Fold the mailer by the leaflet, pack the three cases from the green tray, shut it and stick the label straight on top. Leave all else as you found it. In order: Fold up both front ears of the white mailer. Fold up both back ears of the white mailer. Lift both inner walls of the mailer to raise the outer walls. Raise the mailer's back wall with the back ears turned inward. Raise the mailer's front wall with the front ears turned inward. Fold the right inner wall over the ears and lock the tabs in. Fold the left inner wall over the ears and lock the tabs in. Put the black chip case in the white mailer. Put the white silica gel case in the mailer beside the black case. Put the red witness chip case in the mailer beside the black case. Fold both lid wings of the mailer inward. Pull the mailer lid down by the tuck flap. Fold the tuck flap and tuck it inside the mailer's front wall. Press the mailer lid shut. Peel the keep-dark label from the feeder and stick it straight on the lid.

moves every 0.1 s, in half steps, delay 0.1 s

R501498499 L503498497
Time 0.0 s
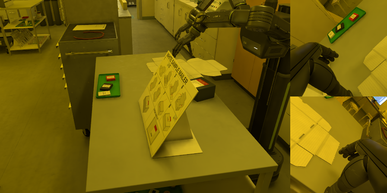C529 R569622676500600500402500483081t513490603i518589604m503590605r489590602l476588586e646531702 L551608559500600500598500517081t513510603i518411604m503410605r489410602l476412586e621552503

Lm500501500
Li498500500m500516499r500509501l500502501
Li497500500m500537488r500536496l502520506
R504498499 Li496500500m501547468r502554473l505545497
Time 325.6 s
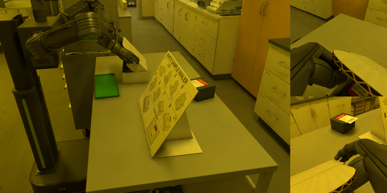C529 R483620570538573556575510435045t512511604i520568605m505568606r491534555l481533549e442554494 L474625621547580463458483411002t513469605i522453607m505456606r491464547l482465543e410554675

Rl501500501
Rl501500501 Lt502487496
hold
R490490493l500500501
R476474481
R473462460
R478456436e454482428 L496500498i495514495
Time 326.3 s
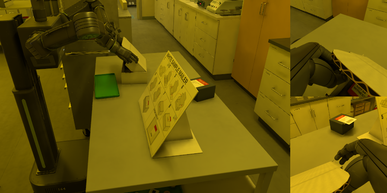C529 R481617568538573556575510435045t512511604i520568605m505568606r491534555l482533550e441554493 L474625621547580463458483411001t513469605i522453607m505456605r491464547l482465543e410554675

R488454418497496500500e439488409
R497452412496492498500e431502400
R503456431490482495500t499504500e440520411 Lm499505497
R507460466486472494500t500502500e459520442
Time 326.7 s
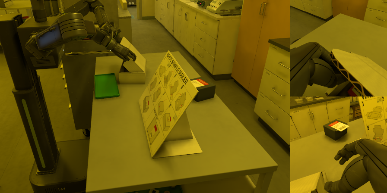C529 R479609555537574556578508437045t513510604i520568605m505568606r491534555l482533550e431552478 L474625621547580463458483411001t514469605i520455606m505456605r491464547l482465543e410554675

R507464496480464491500t500501500
R507466513478460491500
R507466516478458491500
R505466514479458489500
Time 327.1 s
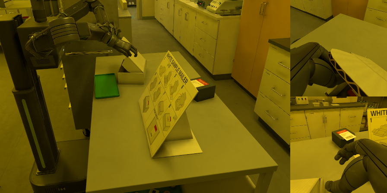C529 R481603554527580554591497458044t513511604i520568605m505568606r491534555l482533550e425553470 L474625621547580463458483411000t513469605i520456606m505458604r491464547l482465543e410554675

R505466514479458489500
R505464514479458489500 Li497511495m500503498
R504466516479458489500e494496497
R505466514480458491500e496498498
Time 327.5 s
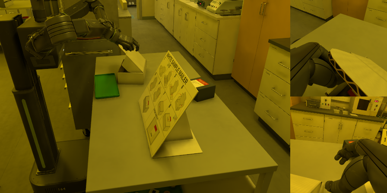C529 R482598556520585550597488481044t513511604i520568605m505568606r491534555l482533550e423552469 L474625621547580463458483411000t513469605i520455606m505458604r491464547l482465543e410554675

R504468516480458491500
R504468516479458489500
R501470518479458489500 Lm500502499
R497474523479458489500
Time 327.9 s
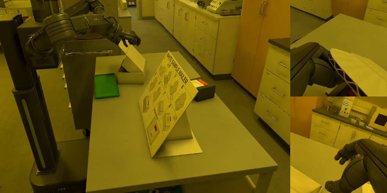C529 R483592558513589543598482508044t513511604i520568605m505568606r491534555l482533550e422550469 L474625621547580463458483411000t513469605i520455606m505457604r491464547l482465543e410554675

R491480528479460489500
R486486532479460489500
R483490535479458489500
R481492535480458491500e512482524
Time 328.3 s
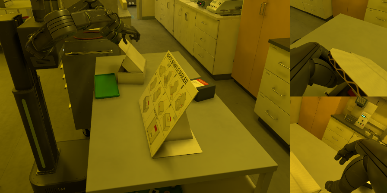C529 R481589563509594533591479535044t513511604i520568605m505568606r491534555l482533550e423548471 L474625621547580463458483411000t513469605i520455606m505457604r491464547l482465543e410554675

R479492536480458491500
R479492536479458489500
R479494536479458489500
R479494536478458491500
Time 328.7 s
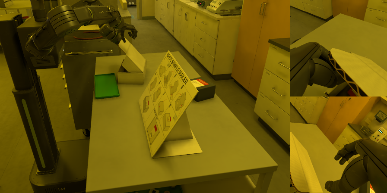C529 R478588569508597523578480560044t513511604i520568605m505568606r491534555l482533550e425545475 L474625621547580463458483411000t513469605i520455606m505457604r491464547l482465543e410554675

R479494536478458491500
R479492536480458491500
R479494539480458491500
R479496542480458491500 Lt500487495m500501500
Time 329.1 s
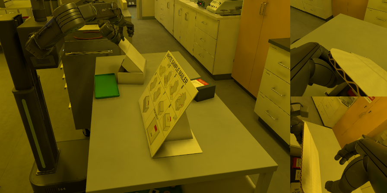C529 R475587575509599512559485580044t513511604i520568605m505568606r491534555l482533550e428544480 L474625621547580463458483411000t513469605i520455606m505457604r491464547l482465543e410554675

R479504556483466491500e527490555
R479514580489478494500e528482573
R482518574494490497500e523482569
R489512549
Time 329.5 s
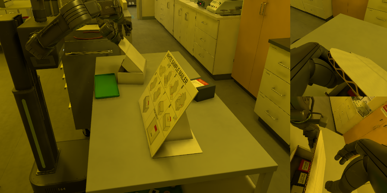C529 R471589585511599505542491590044t513511604i520568605m505568606r491534555l482533550e433542489 L474625621547580463458483411000t513469605i520455606m505457605r491464547l482465543e410554675

hold
hold
hold
R496502498
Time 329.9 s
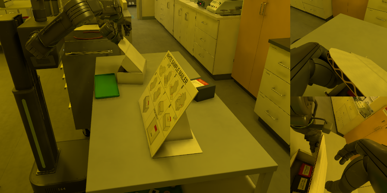C529 R471590589512599504541491591044t513511604i520568605m505568606r491534555l482533550e435541495 L474625621547580463458483411000t513468604i520455606m505457605r491464547l482465543e410554675

R482510501500512500500
R467518503500524500500
R460524505501532499500
R462528506501532499500
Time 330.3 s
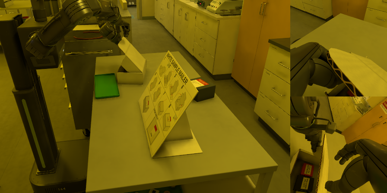C529 R467592590512599503549491587044t513511604i520568605m505568606r491534555l482533550e433538496 L474625621547580463458483411000t513469604i520455606m505457605r491464547l482465543e410554675

R476530504500522500500e489476524
R490528501e498490518
R499520499
hold
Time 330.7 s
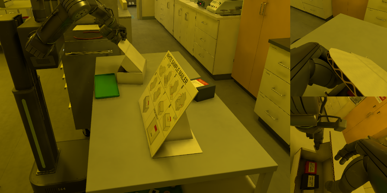C529 R464597590512599502559491580044t513511604i520568605m505568606r491534555l482533550e431533499 L474625621547580463458483411000t513469604i520455606m505457605r491464547l482465543e410554675

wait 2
Lt500490497i498509497
Lt500497499i499503499m500501500
Lt500501500i500499500m500499500
Lt500501500m500498500
Lt500502500i500498500m500497500
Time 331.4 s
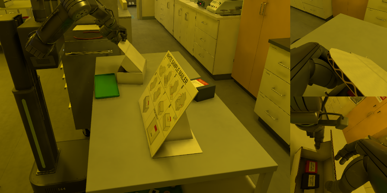C529 R464598590512599502559491580044t513511604i520568605m505568606r491534555l482533550e431534500 L474625621547580463458483411002t513470605i521454606m505456605r491464547l482465543e410554675

Lt500502500i500498500m500497500
Lt500505500i500493499m500493500r500501501l500500501
Lt500510500i499487499m500488500r500500503l500501503
Lt500515499i499484499m500484500r500501504
Ri499499500 Lt499517500i499483500m500482501r501503504l501501504
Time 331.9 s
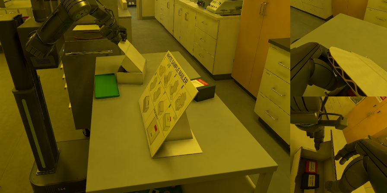C529 R464598590512599502559491580044t513511604i520568605m505568606r491534555l482533550e431534500 L474625621547580463458483411014t513475605i520447605m505449605r491464548l482466544e410554675

Lt499518500i500483500m500482501r500502503l501501503
Lt500515500i500486500m500485500r500501503l501501503
Ri500499500 Lt500508500
Lr500500502
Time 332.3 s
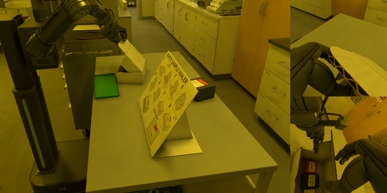C529 R464598590512599502559491580044t513511604i519568605m505568606r491534555l482533550e431534500 L474625621547580463458483411056t512496605i520426606m505427606r492467553l482467548e410554675

Ll500500501
Ri501499500 Lr500500501
hold
hold
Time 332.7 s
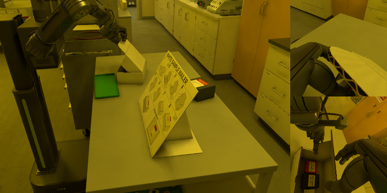C529 R464598590512599502559491580044t513511604i520568605m505568606r491534555l482533550e431534500 L474625621547580463458483411063t512499605i520423605m505423605r492467555l482467550e410554675

hold
Ri500499500
L494496500
L483482505
L468466516500502500500
L469458537500508500500
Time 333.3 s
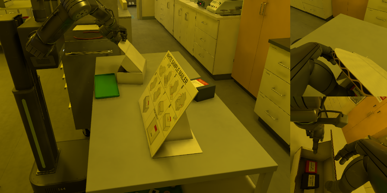C529 R464598590512599502559491580044t513511604i520568605m505568606r491534555l482533550e431534500 L472624622547580463458483411063t512499605i520423605m505423605r492467555l482467550e410554676

L481458562500518500500e420522573
L502466581501528499500e408550584
L514472588503534497500e409558575
L524484566509538495500e436544549
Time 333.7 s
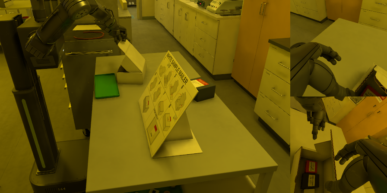C529 R464598590512599502559491580044t513511604i520567605m505568606r491534555l482533550e431534500 L470617632542580457447483417063t512499605i520423605m505423605r492467555l482467550e397556687

R496502498 L527492532513540490500
R482514498502496496500 L530498505516542488500e493526510
R466530496503492492500 L530500494516542488500e501522504
R456542497505490490500 L531500492516542488500e506520503
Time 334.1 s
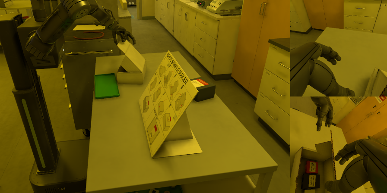C529 R463599591513599503558490581044t513511604i520567605m505568606r491534555l482533550e431533500 L475616638535581454428492431063t512499605i520423605m505423605r492467555l482467550e388563693

R453546500505494490500 L531500492517542486500e510512499
R456548500505498490500 L530502494517542486500e510504496
R458552502505502490500 L530502491517542486500
R460554502505502490500i500499500 L530500491516542488500
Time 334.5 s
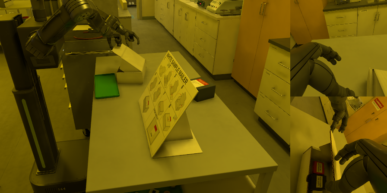C529 R455607591520598506555484582044t513511604i520568605m505568606r491534555l482533550e433536500 L480616638529584454412504452063t512499605i520423605m505423605r492467555l482467550e389565694

R463554502503502489500 L530498491516542488500e519508493
R466556502502502487500 L531500492516542488500
R469558502502504487500 L530502494517542486500
R472560502502504487500e534548536 L530500494517542486500e524500488
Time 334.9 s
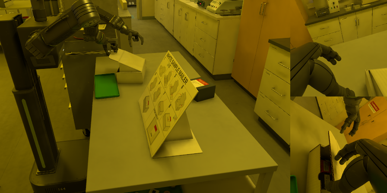C529 R450617591527596507555478581044t513511604i520568605m505568606r491534555l482533550e439543503 L486617636523587456404514477063t512499605i520423605m505423605r492467555l482467550e392566692

R476560501503502489500e531550539 L529500492517542486500e526502487
R479560501502502487500 L529500490516542488500e529512487
R482556501502500487500 L529500487516542488500e533518485
R489540500 L525502479516542488500
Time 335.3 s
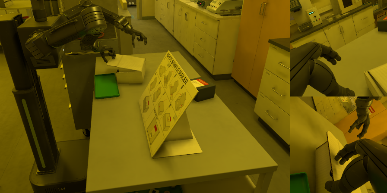C529 R446627592534594508555473579044t513511604i520567605m505568606r491534555l482533550e445552510 L491617635519590459403522505063t512499605i520423605m505423605r492467555l482467550e396566690

R493520498502500496500 L521504469517542486500
L515506458516542488500
L513508449517544489500
L511510445517544489500
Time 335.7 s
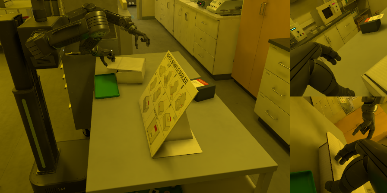C529 R445631592537592509554471579044t513511604i520568605m505568606r491534555l482533550e447557513 L495618630515592464409527532063t512499605i520423605m505423605r492467555l482467550e402571688

L512510442517544489500
R499500499 L510510441516542491500
L509510442516542491500
L509510442514544489500
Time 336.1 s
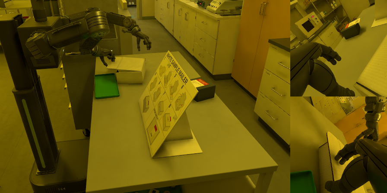C529 R445631592537593509554471579044t513511604i520568605m505568606r491534555l482533550e447557513 L498620621511595471423527557063t512499605i520423605m505423605r492467555l482467550e409577683

L509510442514544489500
L507510441516544491500e545514449
L510510441516542491500
L510510441517542489500
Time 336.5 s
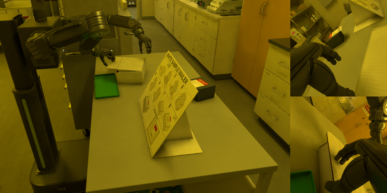C529 R445631592537593509554471579044t513511604i520568605m505568606r491534555l482533550e447557513 L500623611510597477443525578063t512499605i520423605m505423605r492467555l482467550e417581676

L509510442517542489500
Ri501498500 L509510442516542491500
L509510442516542491500
L509510442516544491500
